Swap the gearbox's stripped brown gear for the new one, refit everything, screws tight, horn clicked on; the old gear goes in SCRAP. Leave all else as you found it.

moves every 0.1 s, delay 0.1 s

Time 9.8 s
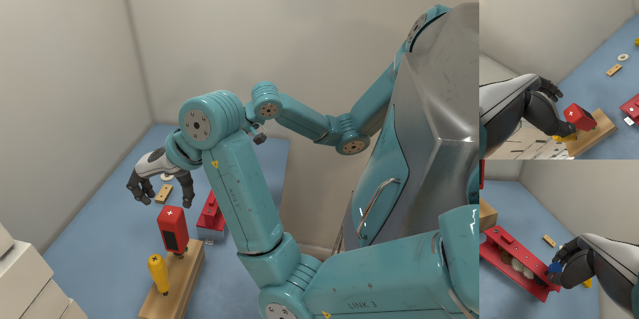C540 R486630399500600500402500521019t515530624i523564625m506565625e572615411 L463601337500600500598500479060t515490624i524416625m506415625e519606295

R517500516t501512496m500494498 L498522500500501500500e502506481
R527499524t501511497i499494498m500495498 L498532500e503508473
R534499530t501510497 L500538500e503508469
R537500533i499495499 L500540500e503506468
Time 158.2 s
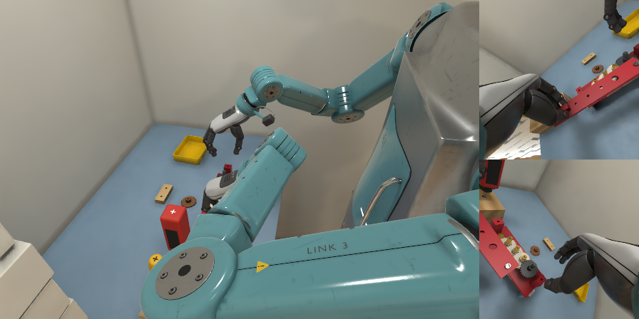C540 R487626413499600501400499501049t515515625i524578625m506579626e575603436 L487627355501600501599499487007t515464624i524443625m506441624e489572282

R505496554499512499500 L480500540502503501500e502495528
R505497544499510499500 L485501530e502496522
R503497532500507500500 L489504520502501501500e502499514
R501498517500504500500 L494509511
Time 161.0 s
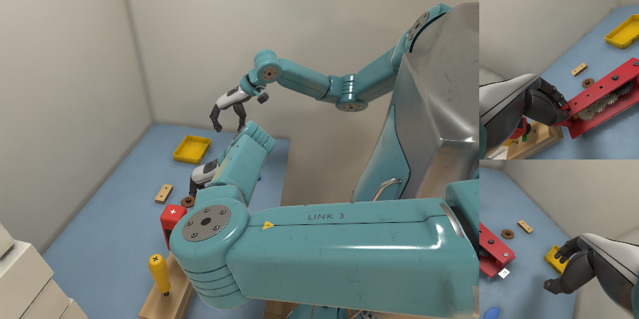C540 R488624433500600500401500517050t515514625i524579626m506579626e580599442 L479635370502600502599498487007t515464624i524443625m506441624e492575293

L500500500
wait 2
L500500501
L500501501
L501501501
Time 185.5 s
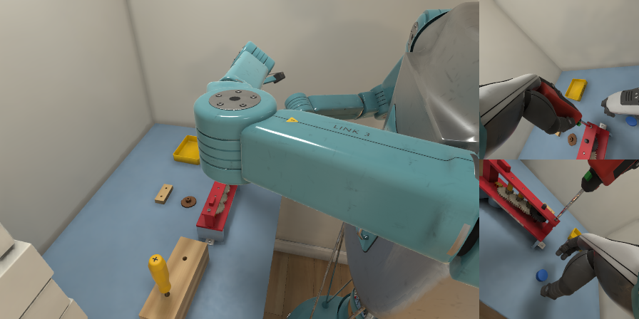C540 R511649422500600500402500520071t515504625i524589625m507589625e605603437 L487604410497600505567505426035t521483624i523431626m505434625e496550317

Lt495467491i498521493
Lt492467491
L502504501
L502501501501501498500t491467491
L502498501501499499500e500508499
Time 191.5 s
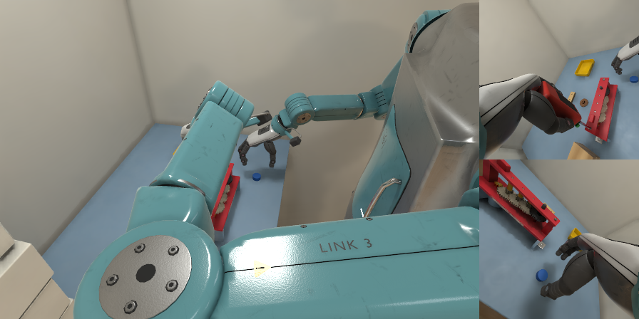C540 R511649422500600500402500520071t515504625i524589625m507589625e605603438 L477603365500600508567506426036t516483624i524432626m508433625e485555270

hold
L500506500
hold
hold
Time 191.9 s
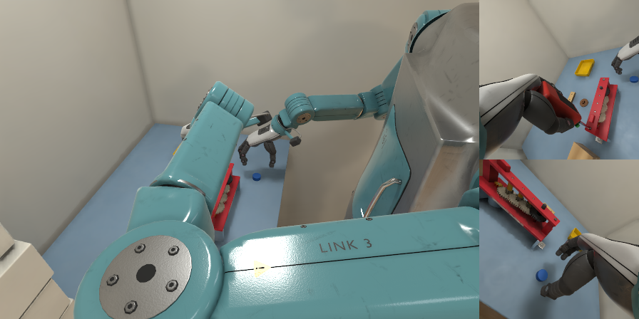C540 R511649422500600500402500520071t515504625i524589625m507589625e605603438 L477603365500600508567506426036t516483624i524432626m508433625e485555270

hold
hold
hold
hold
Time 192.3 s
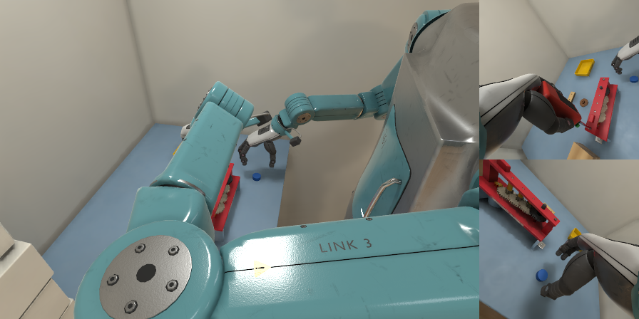C540 R511649422500600500402500520071t515504625i524589625m507589625e605603438 L477603365500600508567506426036t516483624i524432626m508433625e485555270

hold
hold
hold
hold
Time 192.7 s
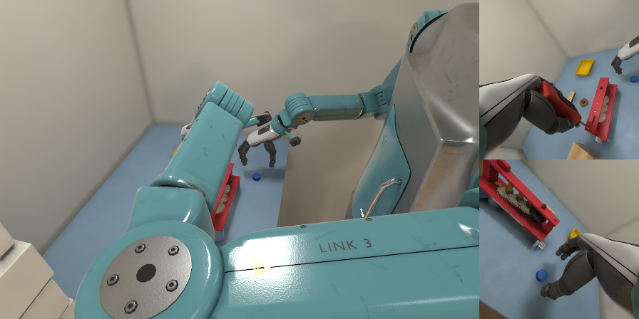C540 R511649422500600500402500520071t515504625i524589625m507589625e605603438 L477603365500600508567506426036t516483624i524432626m508433625e485555270

L500506499
hold
hold
hold
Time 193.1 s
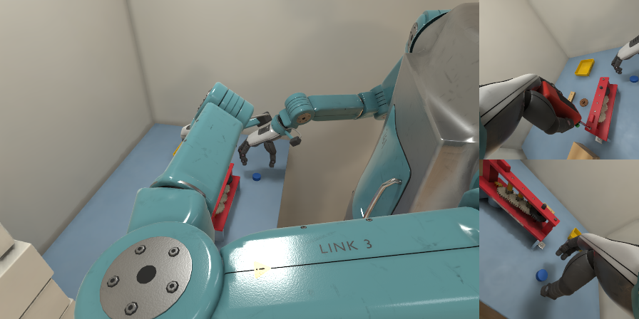C540 R511649422500600500402500520071t515504625i524589625m507589625e605603438 L477603365500600508566506426036t516483624i524432626m508433625e485556269

hold
hold
L501505500
hold
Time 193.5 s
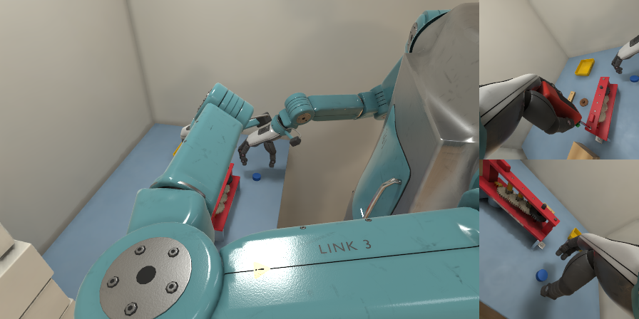C540 R511649422500600500402500520071t515504625i524589625m507589625e605603438 L476604364500600508567506426036t518483624i523432626m507433625e485556270

hold
Lt498467491
L502505501
Lt494467491m498516492
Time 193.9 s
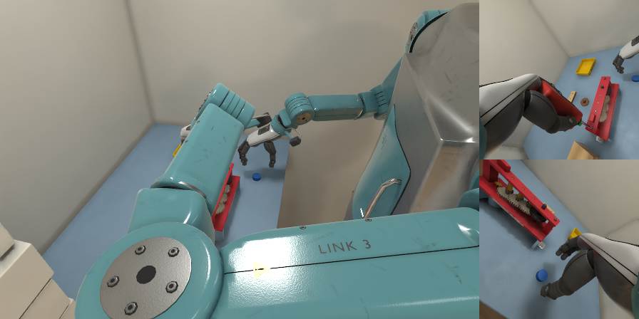C540 R511649422500600500402500520071t515504625i524589625m507589625e605603438 L476604364499600507568506427035t523483624i523431626m507435624e485556270

hold
Lt492467491
Rt500505500i500494500m500494500 L502503501
Rt500510500m500489500 L502500500500501499500t491467491m501515493
Rt500511500i500494500m500495500 L502498500500497499500
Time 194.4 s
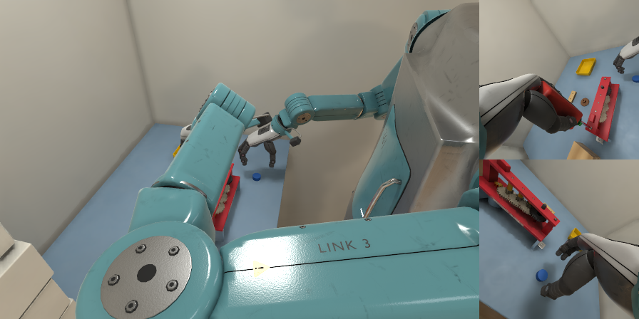C540 R511649422500600500402500520065t515506625i524585625m507586625e605603438 L476604364499600507568506427035t522483624i522431626m505435624e485556270

Rt500503500i500495500m500495500 L502497501501492499500t490467491
Rt500503500i500495500 L502496501501489499500
Rt500501499i500499500 L501496501500488499500
Rt500507499i499497500m500496499 L500496500500488500500
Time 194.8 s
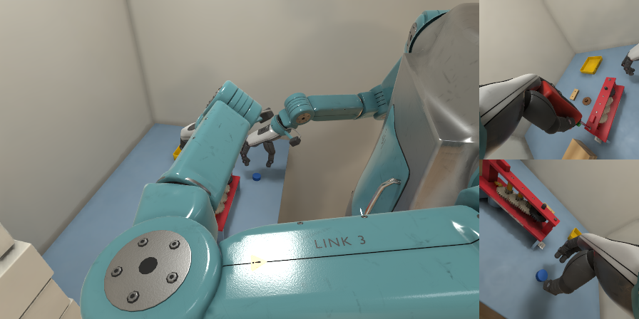C540 R511649422500600500402500520051t515514625i524579625m507579626e605603438 L477603365499600508578505438036t517483624i523431626m507433625e485557273

Rt499500500i500499500m500499500 L500496500500488500500
Rt500499500 L500495500499487500500
L500496500499487500500t499468491i498519493m498519491
R500505500 L501494500499489500500
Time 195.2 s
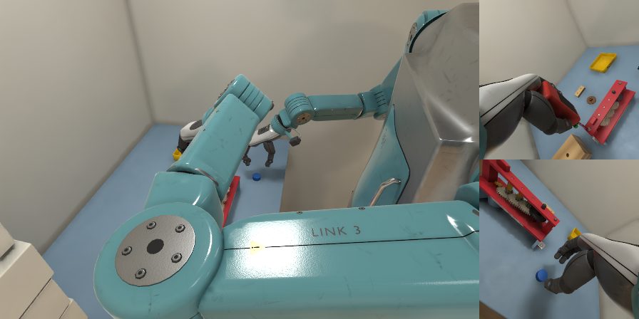C540 R511649422500600500402500520048t515515624i524578625m507578625e605603438 L477602365498600508588505454036t510482624i524432626m507431625e485557278

R500514500 L501487500500491500500t505468492e499491509
R500521500 L497482494500493501500
R500525500 L492482484499495501500
R500525500 L485487471499496500500
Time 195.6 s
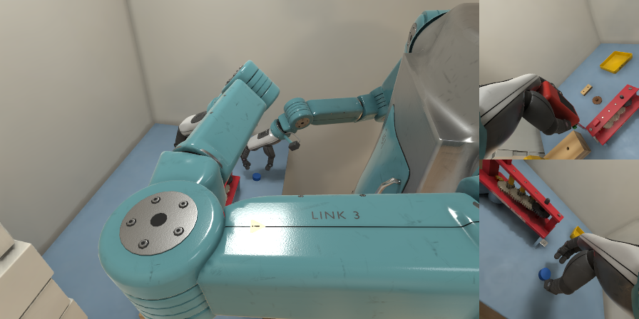C540 R511656422500600500402500520048t515515624i524578625m507578625e605605435 L476597363496600507593506465036t510483624i524433625m506432625e484554278

R500522500 L479494459500494500500t505468491m500520491
R500515500 L477500453501493500500e504499455
R501507499 L477502452500492500500e506498455
R501502500 L481510460500493500500t506468491e508503464
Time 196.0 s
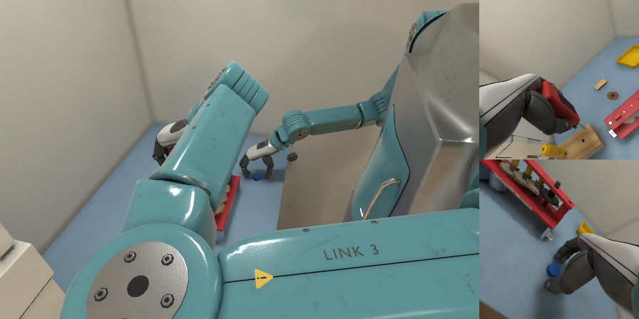C540 R511663422500600500402500520048t515515624i524578625m507578625e605607433 L467595346496600507596506474036t511483624i524433625m507432625e486553260

L488523475e507510477
L494530489e505514489
L497530497e503514497
L499521500
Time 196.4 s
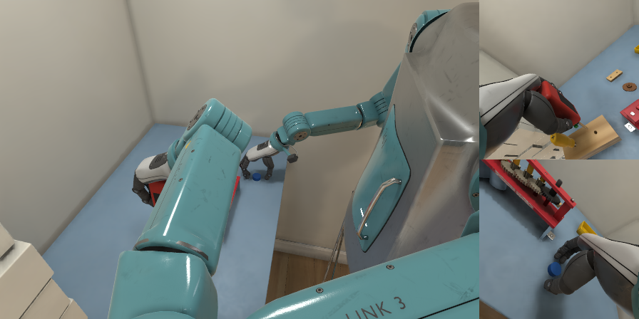C540 R511664422500600500402500520048t515515624i524578625m507578625e605607433 L463605336496600507597506478036t513483624i524432625m507432625e488558254

L501509500
Rm500501500
hold
Lt505468491
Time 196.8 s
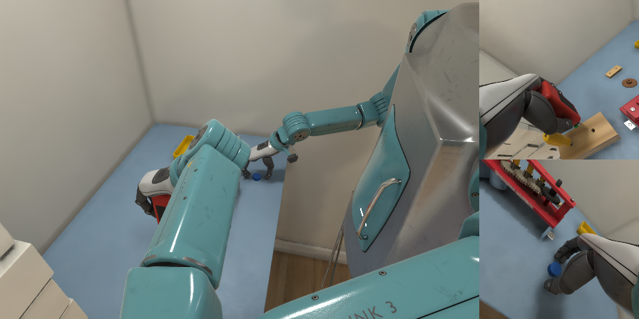C540 R511664422500600500402500520048t515515624i524578625m507578625e605607433 L463609336495600507597506478036t513483624i524432625m507432625e488559253

Rm499501500
hold
hold
L503499501501499500500
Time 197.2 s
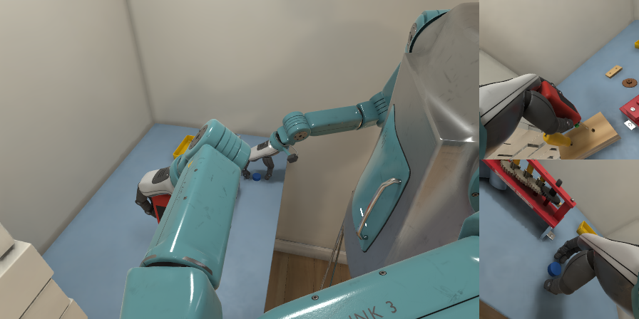C540 R511664422500600500402500520049t515515624i524578625m506579625e605607433 L463609336495600507597506478036t515483624i524432625m507432625e488559253

L506498503502498499500
hold
Rm501500500 L502499501
hold
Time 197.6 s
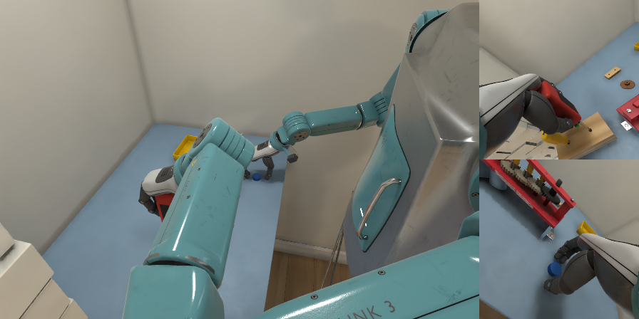C540 R511664422500600500402500520049t515515624i524578625m506579625e605607433 L464609337496600509598506480036t515483624i524432625m507432625e488560254

hold
hold
Rt500506500i500495500m500495500 L500502500
Rt500511500i500489500m500489500 L501506500499500501500
Rt500511500i500488500m500488500 L501510500
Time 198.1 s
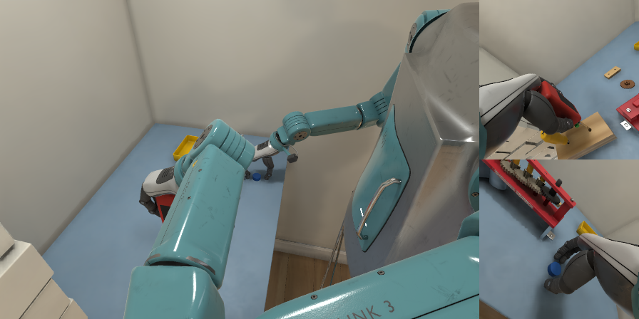C540 R511664422500600500402500520038t515520624i524573625m507574625e605607433 L465610337496600508598506480036t515483624i524432625m507432625e489561254

Rt500510500i500488500m500488500 L501513500
Rt500509500i500495500m500495500 L500516500t505467491
Rt500501500i500495500m500495500 L500519500
Rt500502499i499498499m500498499 L500523500
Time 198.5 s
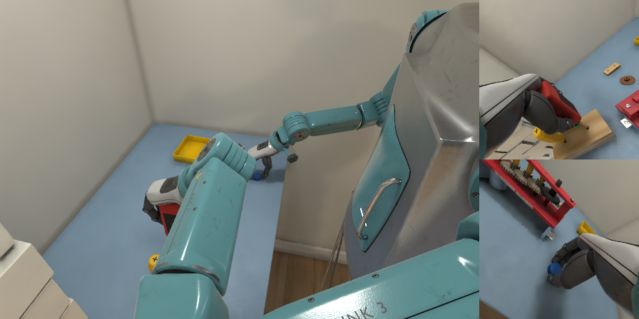C540 R511664422500600500402500520022t515527625i524564626m507565626e605607433 L465617337495600508598506480036t516483624i524432625m507432625e489564255

Rt501507498i499496499m499496498 L500525500e503510502
Rt501513496i499495498m499495497 L501524500e503510502
R500498500t501510497i499496498m500496498 L501519500e502508502
R500488500t501509498i499495499m500496499 L501511500
